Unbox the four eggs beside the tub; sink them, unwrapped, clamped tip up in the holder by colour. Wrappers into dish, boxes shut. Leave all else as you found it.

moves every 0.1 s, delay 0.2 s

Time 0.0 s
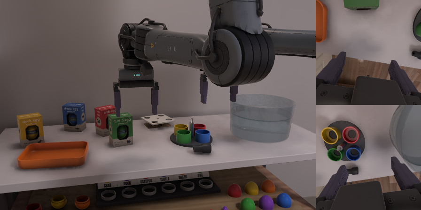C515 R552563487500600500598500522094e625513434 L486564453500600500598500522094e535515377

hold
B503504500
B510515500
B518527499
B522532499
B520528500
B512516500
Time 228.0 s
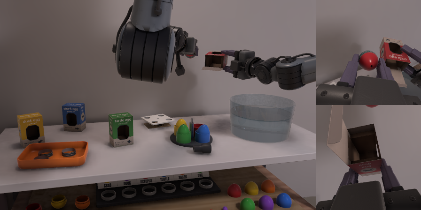C515 R563533527452495587502400495048e659511436 L530524518537526589592500462041e496514380

R491527464474499515500e504499480 L502501506496500502500
R491527462473499515500e505498482 L502501506496500502500
R492527461473499514500e506496481 L502501505496500502500
R494527460473500514500e507496481
R495528458472501513500e508495482 L500501500
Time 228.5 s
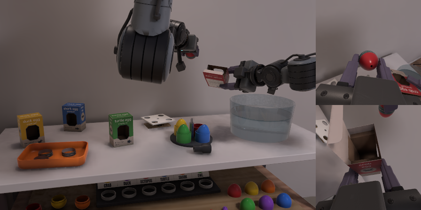C515 R560547509448521583527412539048e662511423 L531524521536534587593500462041e496515385

R498529458472502512500
R502529459473503512500
R507531459472505512500
R511533459472506511500
R512535461474507510500
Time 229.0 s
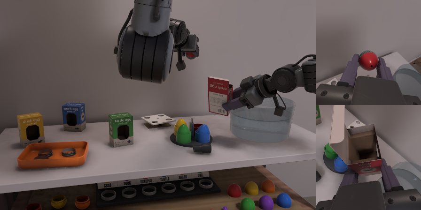C515 R559564484442550564548457576048e667508413 L531525522535536586592500462041e496515387

R512534467477507508500
R508528477484505506500
R505523487491502503500
R502519494495501501500
R501516498498501501516
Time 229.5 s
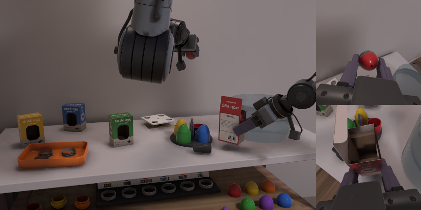C515 R565581467439563548560497580048e670504407 L531525521535536586592500462041e496515387

R500509500
hold
hold
R500500500
hold
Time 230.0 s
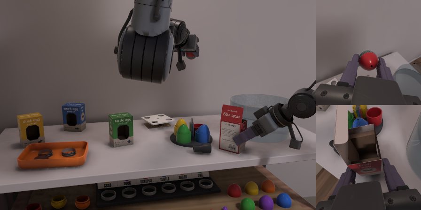C515 R565587466439564547561500579064e669505407 L531525522535536586593500462041e496515387

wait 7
R506493495
R514485490
R522477485501499500500 L501500500
R524469485504497501495
R517462496512491504500
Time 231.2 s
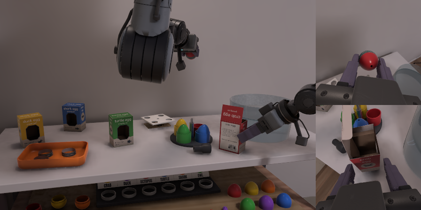C515 R569582463439564547561500579064e672503405 L531525521535536586592500462041e496515387

R508457510520485507500
R500457521524483507500
R494460527526483507495
R486463535526485507500
R481465543526487506500
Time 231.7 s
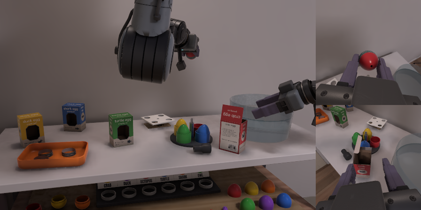C515 R575561466424543548543478588054e689491410 L531525522535536586592500462041e496515387

R476468547526489505500
R474471549524490505500
R472474550522491505500
R472476551520491504500
R472477550518491504500
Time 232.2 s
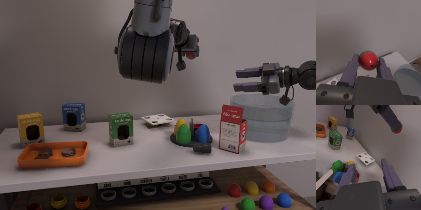C515 R563543490410512542528442577054e686496427 L531525522535536586593500462041e496515387

R471478549516492504500
R470481547514493503500
R470483543512493503500
R477487533508495502500
R485491521504497500500
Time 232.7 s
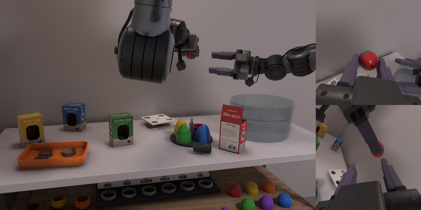C515 R547532517404494529522422559054e670503450 L531525522535536586593500462041e496515387

R493497509502499500500
R498499503501500500500
hold
hold
hold
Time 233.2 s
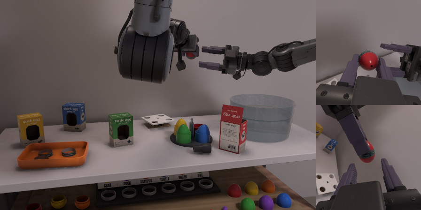C515 R541528525403491524521419554054e662503460 L531525522535536586593500462041e496515387

hold
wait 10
R492500501
R485500502
R481499504
R481498504
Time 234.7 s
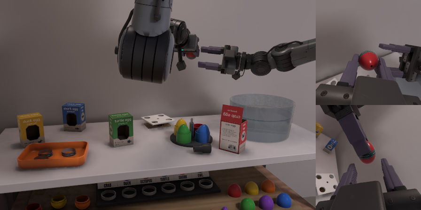C515 R539528525403491524521419554054e661503460 L532525522535536586592500462041e496515387

R483498504
R486499503
R492500502
hold
R500500500
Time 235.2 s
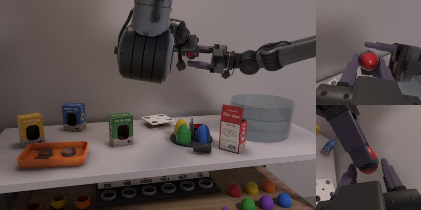C515 R530528527403491524521419554054e653505463 L531525522535536586593500462041e496515387

R500499500500500500460
R500499500500500500460
R500500500500500500460
hold
R500500500500500500460
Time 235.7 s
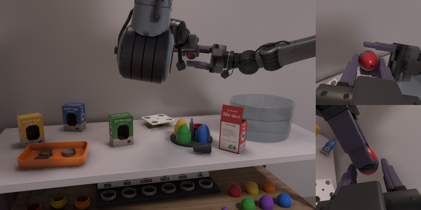C515 R530528527403491524521419554054e653505463 L531525522535536586592500462041e496515387

R500500500500500500460
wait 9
L500500500500500500508
hold
hold
hold
hold
hold
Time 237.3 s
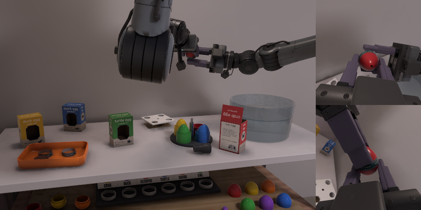C515 R530528527403491524521419554039e653505463 L531525522535536586593500462041e496515387

hold
L500500501497498502500
L501501502494496505500
L502501504491494507500
L501501505489492508500
R500500500 L501501504490492508500
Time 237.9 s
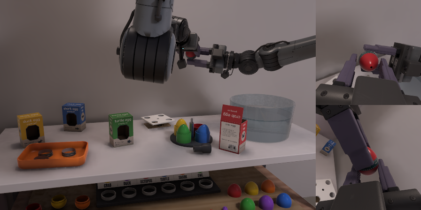C515 R530528527403491524521419554039e653505463 L531525522532541586594502465049e498516388

L502501502491493507500
L501501500494496504500
hold
hold
L500500500500500500460
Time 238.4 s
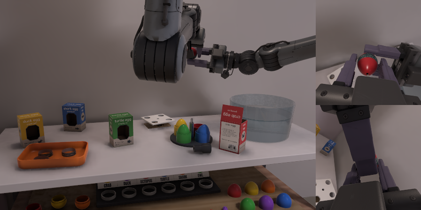C515 R530528527403491524521419554039e653505463 L532525524515558580597509475049e503517394

L500500501500500500460
L500500501500500500460
L500500500500500500460
L500500500500500500490
L500500500500500500490
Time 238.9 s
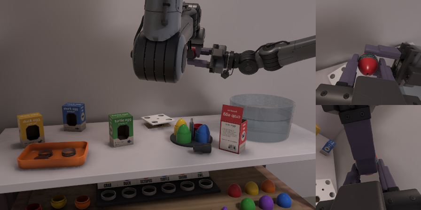C515 R530528527403491524521419554039e653505463 L532525524515558580597509475042e503517395

L500500500500500500490
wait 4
L499496494
L498491488
L497488484
L496489483
L492494481498499501500
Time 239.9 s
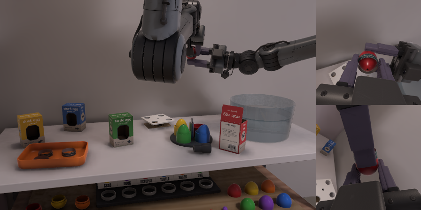C515 R530528527403491524521419554039e653505463 L532523520515558580597509475042e502517393

L486501480495498502500
L475520482489496504500
L464538484483494505500
L458543481481493505500
L456540476481492505500
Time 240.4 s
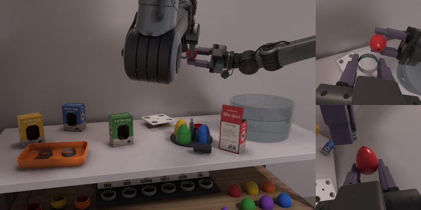C515 R530528527403491524521419554039e653505463 L523526510509568573597510479042e499516386

L455536471482492505500
L454532468484493505500
L455529465484493505500
L455528463484493505500
L454525463485493504500
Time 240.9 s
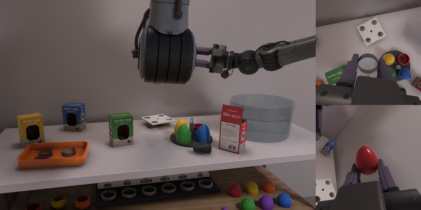C515 R530528527403491524521419554039e653505463 L498547495494588547598513488042e505515381

L456525462485494503500
L457524461484495503500
L456523460485495502500
L457522460486495501500
L459522459486495499500
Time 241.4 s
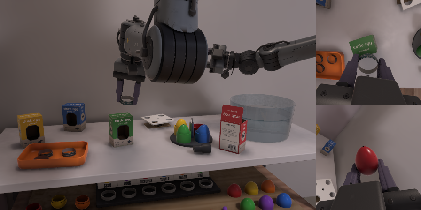C515 R530528527403491524521419554039e653505463 L474561474484597519598517495042e508515378

L459521459487495498500
L460520459489495497500
L461521459491495496500
L463522459493495495500
L467524461499494494500
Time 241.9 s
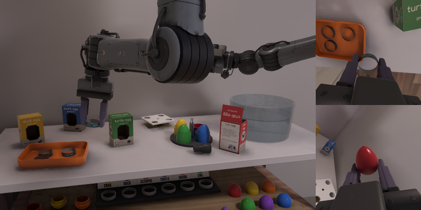C515 R530528527403491524521419554039e653505463 L452573451488599494599512501042e511515381

L473525465505493494500
L482522474507494496500
L489516484507495498500
L495508492504497499500
hold
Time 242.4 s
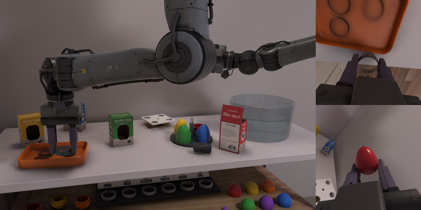C515 R530528527403491524521419554039e653505463 L437585433499600497599501512042e515517391

hold
hold
L498494506498501499500
L496490513495501499500
L494491525496500500500
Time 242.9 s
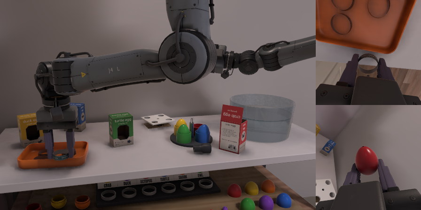C515 R530528527403491524521419554039e653505463 L437586432500600499599500514042e516517393

L495497531499498500500
L498505528503497500500
L501510518505497501500
L502508507504498501500
hold
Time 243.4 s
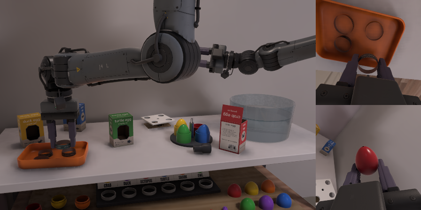C515 R530528527403491524521419554039e653505463 L434584444501600496599500515042e508517396

hold
hold
L500510501500502500500
L499519502500504500500
L499521502500503500500
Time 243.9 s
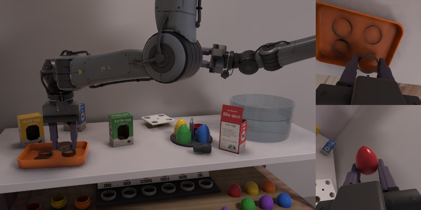C515 R530528527403491524521419554039e653505463 L435586446500600500599500517042e509517397

L500517501500502500510
L500510501500501500507
hold
L500500500
hold
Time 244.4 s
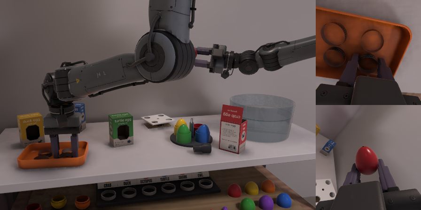C515 R530528527403491524521419554039e653505463 L434595446500600500599500512049e505517396

hold
hold
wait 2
L500490500
L501479502500501501503
L508468509498502503500
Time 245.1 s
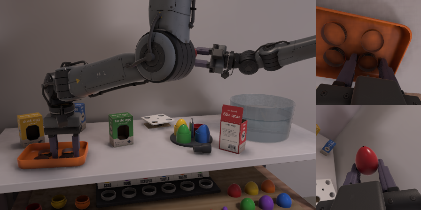C515 R530528527403491524521419554039e653505463 L435595446500600500599500512049e505517396

L518461516496504504500
L527461525498505506500
L534466531501505507500
L540471534504505506500
L542474535506506505500
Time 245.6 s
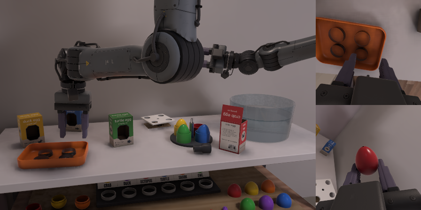C515 R530528527403491524521419554039e653505463 L441578453493600497599507507052e509517391

L543475535509506504500
L544476536511505503500
L545477536512505501500
L545477537513506500500
L546477536514506499500
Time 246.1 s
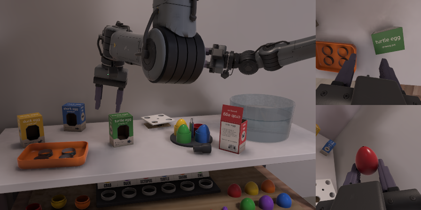C515 R530528527403491524521419554039e653505463 L464563472484598511599517499052e507516383

L547476535515506498500
L547475534515507497500
L548474534515508496500
L548472533516508496500
L548471531516508495500
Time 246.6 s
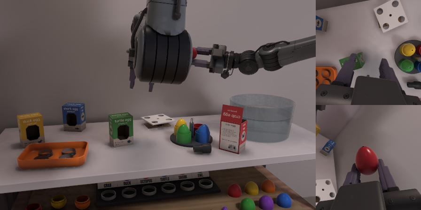C515 R530528527403491524521419554039e653505463 L490550492488592538598516492052e503515382

L547468527517508495500
L548464525518508494500e498501505
L544460521519508494500
L541460517519507493500
L529468512515505495500
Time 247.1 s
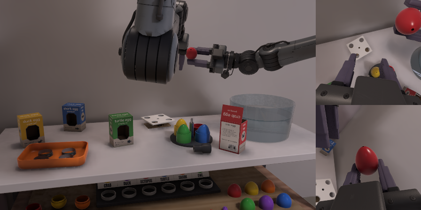C515 R530528527403491524521419554039e653505463 L516533508503576565597512481052e499516386

L519478507510503496500
L509489504506502498500
L503497501
hold
hold
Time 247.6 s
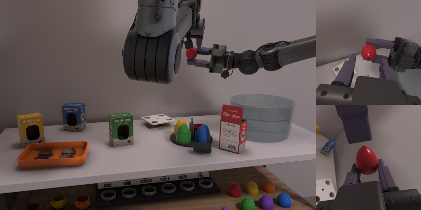C515 R530528527403491524521419554039e653505463 L530518514515558580597509476052e499516387

L501505506
L502509512
L503510516
L503511516500501500497
L502511515
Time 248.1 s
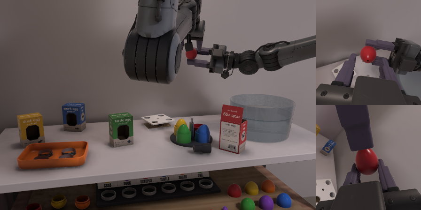C515 R530528527403491524521419554039e653505463 L531520516515558580597509476052e499516389

L502509512
L501505507
L500501502500500500497
hold
L500500499500500500497
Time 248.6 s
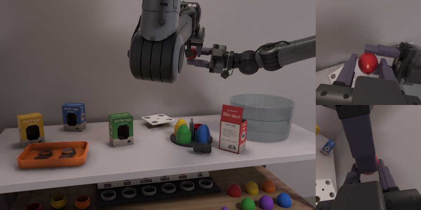C515 R530528527403491524521419554039e653505463 L532525523516558580596509475049e501517394

hold
L500500500500500500497
hold
L499500500500499500497
hold
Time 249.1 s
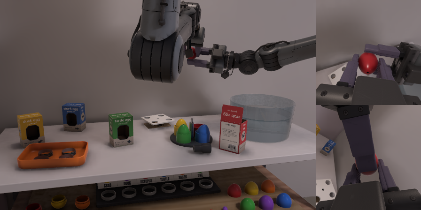C515 R530528527403491524521419554039e653505463 L532525523516558580596509475041e501517394

L500500500500500500500
hold
hold
R500500500500500500515
hold
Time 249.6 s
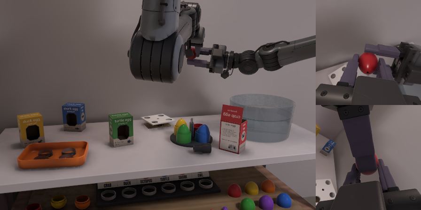C515 R530528527403491524521419554039e653505463 L532525523515558580596509475041e501517394

hold
hold
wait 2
R502500499
R509501498
R518502495499500500510
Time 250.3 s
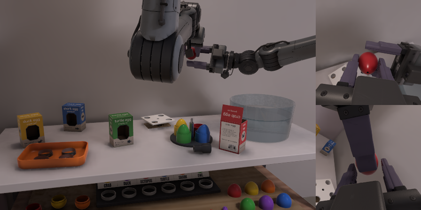C515 R530528527403491524521419554054e653505463 L532525523515558580596509475041e501517394

R529504489497501501500e526495489
R536505482494502502500e532495480 L500502499499500500500
R537508470487505503500 L501509496495501502500
R533510460480507504500 L503519492490502505500
R530512455477509503500 L504532486483504509500
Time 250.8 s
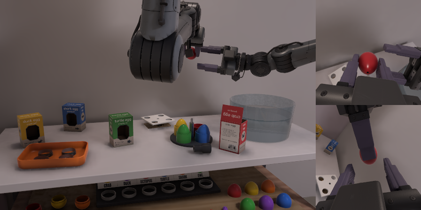C515 R539529523404491526522421557064e663503458 L532525523515558580596509475041e501517394

R528513454476509501500 L505541482477505512500
R527515453475509499500 L506544479474506512500
R526517452476509498500 L506545478474508512500
R525521452477508497500 L506546477474510511500
R524524453478507496500 L505546476474511510500
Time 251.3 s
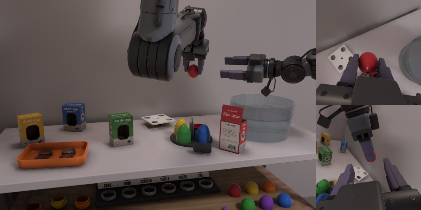C515 R557535501409502541535449579064e680500431 L534540516510580559593514465041e501517401

R523528455479507494500 L505546477475512507500
R522533455480507493500 L505545478477512505500
R517540459481508491500 L504536483482509504500
R512547466481510488500 L502524489488506502500
R504551475482511487500 L500512495
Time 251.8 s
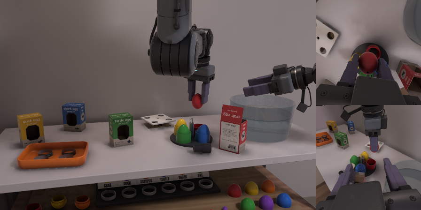C515 R572550472418532548546484588064e690491413 L537568502500600509579505440041e511516411

R498550482484510488500 L500504499499501500500
R494539490489507491500
R494525497493505495500
R497512500 L500499500500500500500
R499504500499500499500
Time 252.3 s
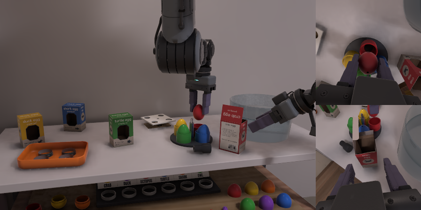C515 R574575460437561547559499581064e680496402 L538575499499600499576500435041e513516414

L500500500
hold
hold
R496505504 L501509501500500500495
R491511508500501500495 L501518501
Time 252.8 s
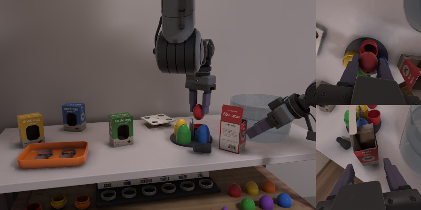C515 R573579460439564546560500580064e677498402 L538575499499600499576500435041e513516414

R487513510 L500522501
R486513510 L499522500
R488512509 L500518500
R491510507500500500495 L501512500
R495506504 L501506500
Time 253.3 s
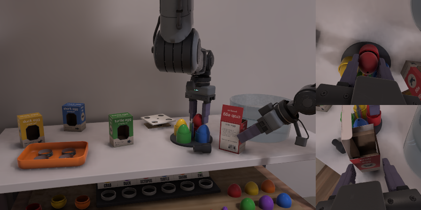C515 R567585464439564547561500579059e671503404 L538585500499600498576500435041e512515415

R498502502500500500495
hold
R500500499500500499495 L500500500500500500510
L500500499500500500509
hold
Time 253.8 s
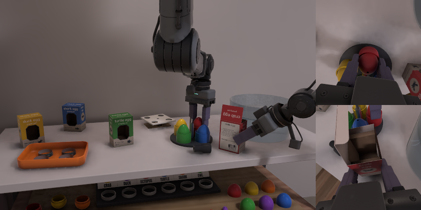C515 R565587466439564547561500579050e668505405 L538587500499600499576500435041e512515416

L500500500
R501501500500499500495
hold
hold
hold
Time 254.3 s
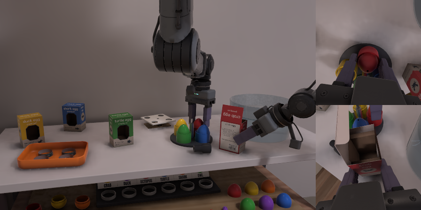C515 R565587466439564547561500580048e668505405 L538587500499600498576500435050e512515416

hold
L500490500
L500480500501501500515
L498471500504506499500
L496466499508511498500
